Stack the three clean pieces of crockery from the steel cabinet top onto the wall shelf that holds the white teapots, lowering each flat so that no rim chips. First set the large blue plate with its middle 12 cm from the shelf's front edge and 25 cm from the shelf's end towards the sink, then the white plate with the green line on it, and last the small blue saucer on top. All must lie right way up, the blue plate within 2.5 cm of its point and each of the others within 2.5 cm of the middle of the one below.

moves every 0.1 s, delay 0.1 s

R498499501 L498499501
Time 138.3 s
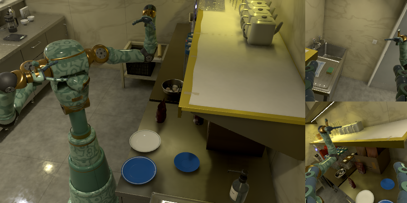C536 R413621458583507556552528419083t500451596i500549597e349671454 L486612544485509402403481513084t500550596i500451597e487671591

R498502501 L498501501
R498507501e502508500 L498507501e501508498
R498514500e504516499 L498515500e501515497
R499521500e504522499 L499521500e502521496
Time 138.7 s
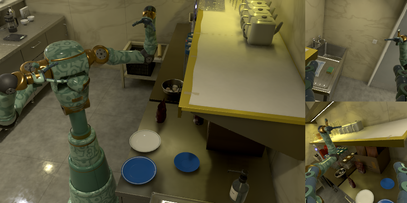C536 R413624458583507556552528419083t500450596i500549597e349672454 L486615545485509402403481513084t500550596i500451597e487672590

R499525501e502526500 L499525501e502526494
R498526501e501527500 L498526501e501527494
R498523501e502524500 L498522501e501523497
R498521501e502522500 L498520501e501521497
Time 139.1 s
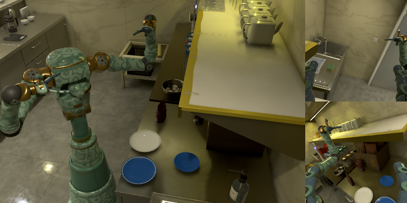C536 R413635458583507556552528419083t500450596i500549597e349683454 L486626544485509402403481513084t500550596i500451597e487683588

R498518501e502520499 L498518501e501519498
R498519501e502520499 L498519500e501519499
R499519501e502521499 L498519500e501520499
R499520501e502521499 L498520501e501521498
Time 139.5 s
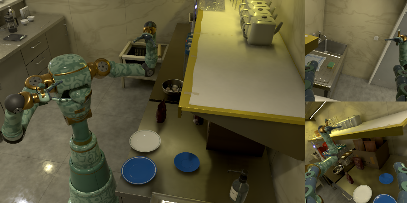C536 R413644458583507556552528419083t500450596i500549597e350692454 L486634544485509402403481513084t500550596i500451597e488692587

R498519500e502521499 L498519501e501520498
R498515501e503518498 L498515501e501516501
R498508501e504511498 L498508501e501509502
R498502501
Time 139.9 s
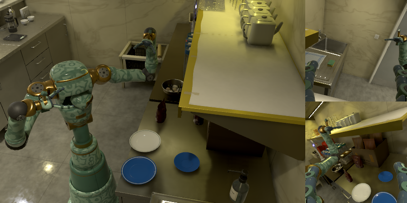C536 R413651458583507556552528419083t500450596i500549597e351701453 L486642544485509402403481513084t500550596i500451597e488700587

hold
hold
hold
hold
L497502491501505499500t500491500i500512500
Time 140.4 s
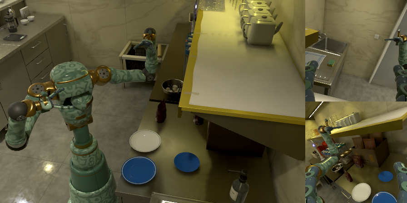C536 R413651458583507556552528419083t500450596i500549597e351702453 L486642544485509402403481513084t500550596i500451597e488701587

L495504480502511499500t500488500
L494510468504516500500t500489500i500511500
L493516458506519502500t500491499i500510499
L493522454508520505500t500493500i500511500
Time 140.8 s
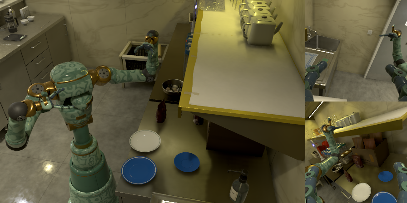C536 R413651458583507556552528419083t500450596i500549597e351702453 L484645536471512405406481527066t500539597i500462597e489701586

L493527455511519507500t500494500i500511500
L492530458514516508500t500495500i500512500
L490533462517513508500t500494500i500512500
L490535468520511508500t500493500i500505500
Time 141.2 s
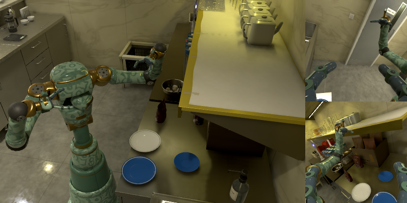C536 R413651458583507556552528419083t500450596i500549597e351702453 L481656517444522420419466547047t500531597i500474597e491701580

L491537473521509507500t500493500i500505500
L494540479521508508500t500492500
L497543485520506511500t500496499i500509498
L501548492519504514500t500486496i500522491
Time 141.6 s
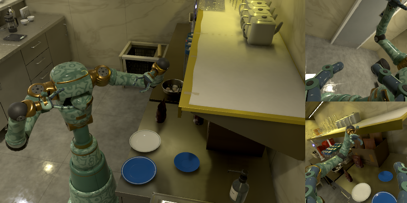C536 R412651458583507556552528419083t500450596i500549597e351702453 L478673504430536438431442544031t500523597i500481597e491703571

L503551497516502517500t500496499i500506498
L505552501514499519500t500499501i500494502
L505552505512496520500
L504551508510492520500
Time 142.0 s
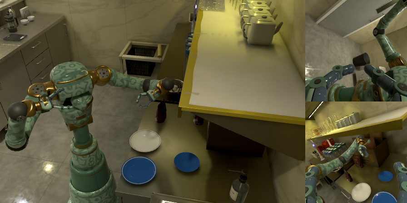C536 R412651458583507556552528419083t500450596i500549597e351702453 L479694502419531450450418528013t500516595i500491594e489712573

L503550509509489519500
L501548508508487518500
L498546508508486517500
L495543507508484516500
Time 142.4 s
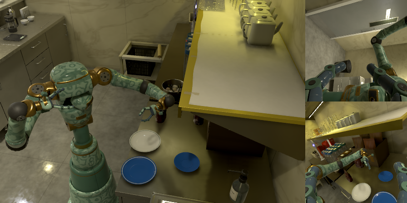C536 R412651458583507556552528419083t500450596i500549597e351702453 L481716505421515441474404510024t500518596i500483597e483720584

L493541506507482514500
L491538505507481513500
L489536504508481512500
L489533504508480510500
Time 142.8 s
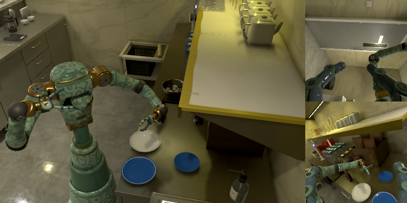C536 R413651458583507556552528419083t500450596i500549597e351702453 L479734507436506423496400495024t500518597i500483597e474726595

L489530505507479509500
L489528505507479509500
L488527506507479508500
L489526507507478507500
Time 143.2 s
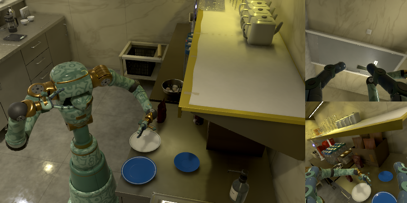C536 R412651458583507556552528419083t500450596i500549597e351702453 L475748508462508408514402486024t500518597i500483597e464731603

L489525508508478506500
L487525508509478505500
L485526509509478505500
L483527510510479504500
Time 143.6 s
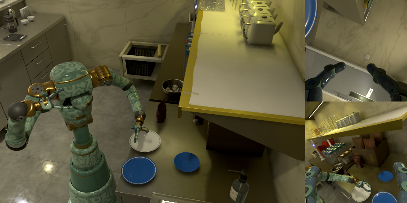C536 R412651458583507556552528419083t500450596i500549597e351702453 L471760511493517402529406481024t500518597i500483597e453732610

L481528510512479502500
L480529510513480500500
L479529509514481498500
L480528508516482497500
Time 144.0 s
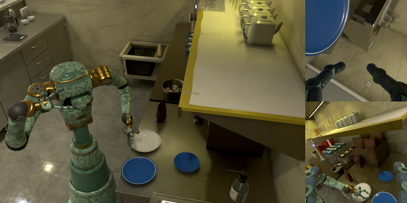C536 R412651458583507556552528419083t500450596i500549597e351702453 L464773515522534408539411476024t500518597i500483597e447733613

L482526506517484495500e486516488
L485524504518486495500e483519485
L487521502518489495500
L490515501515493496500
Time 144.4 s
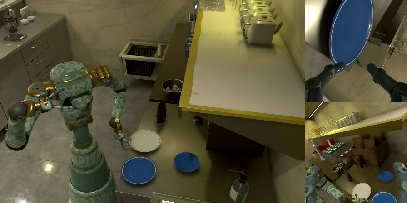C536 R412651458583507556552528419083t500450596i500549597e351702453 L456785518545552428541416465024t500518597i500483597e441739608

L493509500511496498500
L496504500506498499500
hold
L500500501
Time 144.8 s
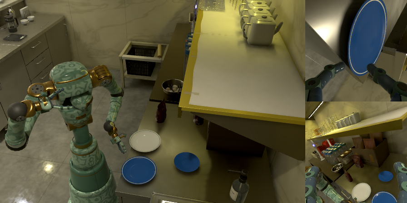C536 R412651458583507556552528419083t500450596i500549597e351702453 L453790518552562441541421453024t500518597i500483597e438744604

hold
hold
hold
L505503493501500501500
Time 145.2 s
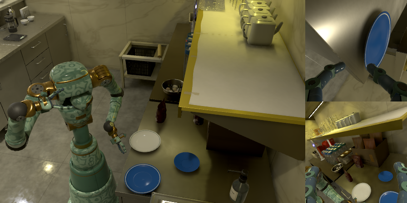C536 R412651458583507556552528419083t500450596i500549597e351702453 L453790518552562441541421453024t500518597i500483597e438744604

L510508483
L515512475502500502500
L517514472502500502500
L516513473502500502500
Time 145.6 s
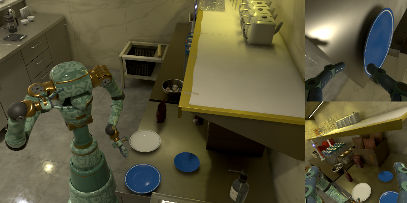C536 R412651458583507556552528419083t500450596i500549597e351702453 L457793511551564442542423452024t500518597i500483597e441748597

L514511477502500502500
L513507481
L512504484501500501500
L510502488
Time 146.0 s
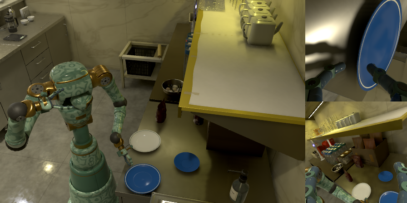C536 R412651458583507556552528419083t500450596i500549597e351702453 L464798501549566444544425450024t500518597i500483597e444751586

L509501490
L507500492
L506500494
hold
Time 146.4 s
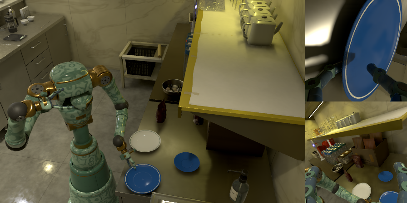C536 R412651458583507556552528419083t500450596i500549597e351702453 L468799496549567444544426449025t500518597i500482597e447752580

Li500502499
hold
hold
Li500503500
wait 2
Li500503499
hold
Li500503499
hold
Lt500495500i500502500
Li500501500
Lt500495500
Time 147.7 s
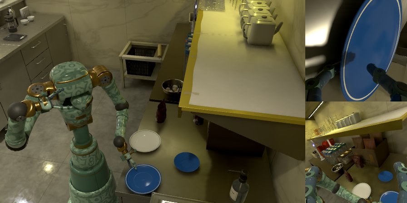C536 R412651458583507556552528419083t500450596i500549597e351702453 L469799495549567444544426449025t500517597i500482597e447752579

Lt500495500i500501500
Lt500495500
Lt500495500
Lt500495500
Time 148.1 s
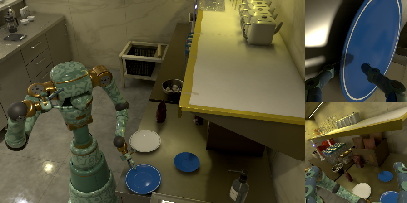C536 R412651458583507556552528419083t500450596i500549597e351702453 L469799495549567444544426449018t500510597i500481597e447752579

Lt500495500
Lt500495500
Lt500497498i500508498
Lt500489493i500522491
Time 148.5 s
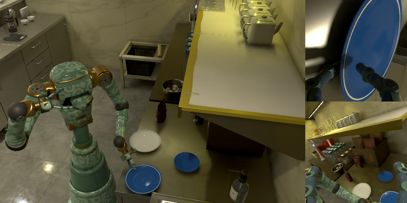C536 R412651458583507556552528419083t500450596i500549597e351702453 L469799495549567444544426449013t500504597i500481597e447752579

Lt500481485i500534479
Lt500479481i500536471
Lt500481483i500531475
Lt500480483i500532474
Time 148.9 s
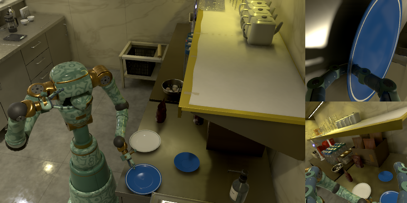C536 R412651458583507556552528419083t500450596i500549597e351702453 L469799495549567444544426449000t500498593i500490594e447752579

L499498502497500498500t500481484
L499498502494500495500
L499499502491500492500
L500498501488500490500
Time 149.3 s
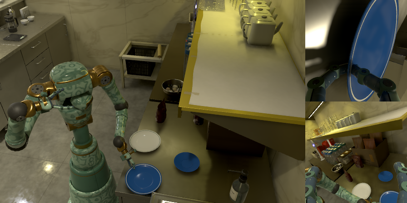C536 R412651458583507556552528419083t500450596i500549597e351702453 L469799495551563442542422453000t500498592i500490594e446752580

L500497502487500488500
L499497502487500488500
L499496501487500488500
L499495501487500488500t500479481i500531475
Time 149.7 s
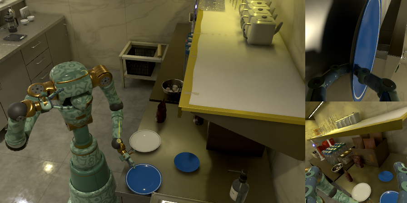C536 R412651458583507556552528419083t500450596i500549597e351702453 L469798495560542432528409468000t500499594i500491594e437754582

L499494502487500488500
L499491501486500488500
L500487501486500488500t500477479i500531476
L500483501486500488500
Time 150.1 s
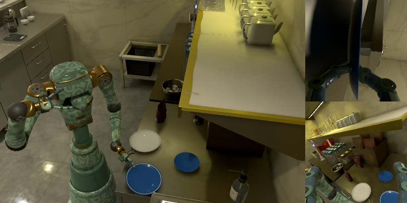C536 R412651458583507556552528419083t500450596i500549597e351702453 L469795495565518426511402486000t500501595i500491594e435755581

L499477501489500491500i500530477
L500473500493500494500
L500482501496500496500t500475476i500530478
L500492501
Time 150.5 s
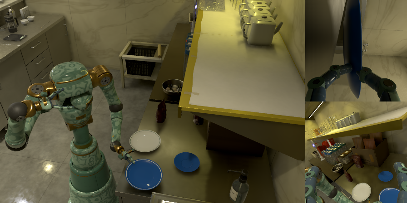C536 R412651458583507556552528419083t500450596i500549597e351702453 L469786495566498425499400501000t500502595i500491594e438754581

hold
hold
L501486499499501500500e496499504
L502471497e496498509
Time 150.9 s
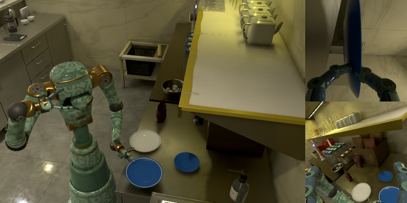C536 R412651458583507556552528419083t500450596i500549597e351702453 L469784495566497425498400502000t500501595i500490594e438754582

L504459494500502499500
L507452491500504499500
L507448489499505499500
L507447488498505499500
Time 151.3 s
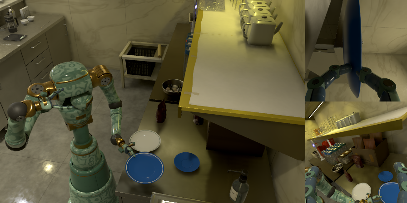C536 R412651458583507556552528419083t500450596i500549597e351702453 L471769492563498423498400501000t500501595i500490594e436753586

L507446488498504499500e516498494
L507446488498504498500t500475475i500530480e531495492
L506447488498505498500
L505447489498505499500
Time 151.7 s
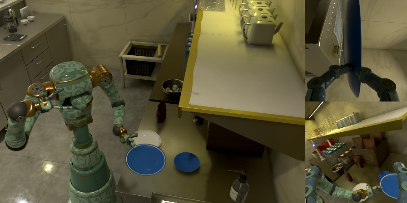C536 R412651458583507556552528419083t500450596i500549597e351702453 L474746486558496419497400503000t500501595i500490594e443752584

L504447490499505499500
L504447490499505499500
L505446491499504499500
L504446491499504500500
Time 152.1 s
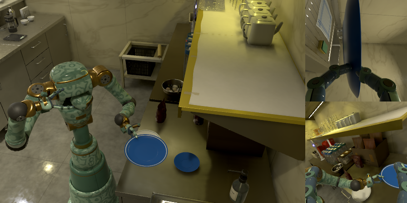C536 R412651458583507556552528419083t500450596i500549597e351702453 L476724481552495415497400504000t500501595i500490594e461746578

L503446492499504500500
L503445494498504499500
L503445496498503499500e523475472
L502445498499503499500e520474471
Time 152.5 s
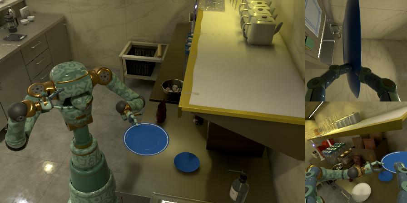C536 R412651458583507556552528419083t500450596i500549597e351702453 L477704477547495412497400504000t500501595i500490594e475735567

L500445502t500475474i500530481e518472473
L499445507498501499500
L499446512
L500447516497499499500
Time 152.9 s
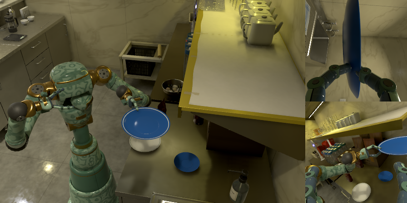C536 R412651458583507556552528419083t500450596i500549597e351702453 L478677477544494410497400505000t500501595i500490594e483723556

L506450521497497499500e510469489
L513454525498495500500e509471496
L523461528499492500500e509474506
L531469529499490500500e507479512
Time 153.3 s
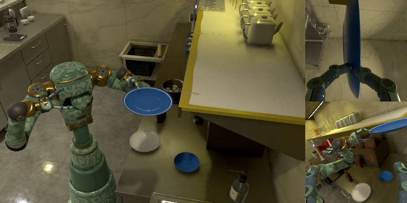C536 R412651458583507556552528419083t500450596i500549597e351702453 L481656486547492412496400507000t500501595i500490594e488709551

L537477529500488500500e506486518
L541482528500487500500e505491521
L543486527500487500500e503493520
L545489526500487500500e502495519
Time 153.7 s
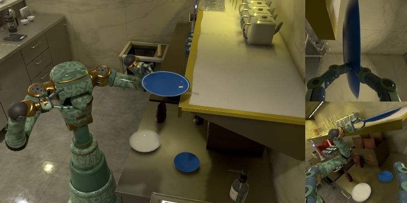C536 R412651458583507556552528419083t500450596i500549597e351702453 L497646498562494422496400505000t500501595i500490595e492701559

L545492525500487500500e501497518
L545495525500487500500e500498516
L545496525500488500500t500475473e500498514
L544498525500488500500e500497512
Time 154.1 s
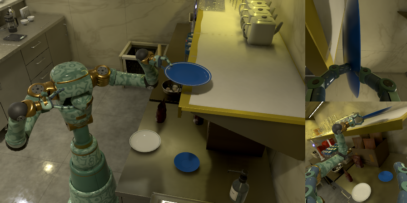C536 R413651458583507556552528419083t500450596i500549597e351702453 L518643509576496435496400503000t500501595i500490595e492699568

L543500524499488500500e499500509
L540501523499489500500e499500507
L532502518500491499500e499501505
L522502513499494499500
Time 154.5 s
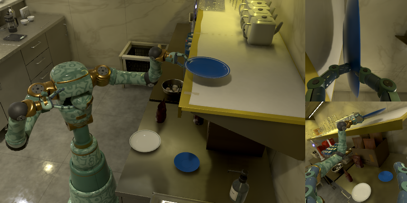C536 R413651458583507556552528419083t500450596i500549597e351702453 L538643519586497449498400502000t500500595i500489595e492698573

L510501507499497499500
hold
hold
hold
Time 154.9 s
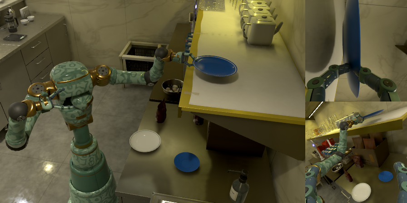C536 R413651458583507556552528419083t500450596i500549597e351702453 L544645522589497454497400502000t500500595i500489595e492698574

L498498500500500499500
hold
L498502500500500500500
L497510501501500502500t500475472i500530482
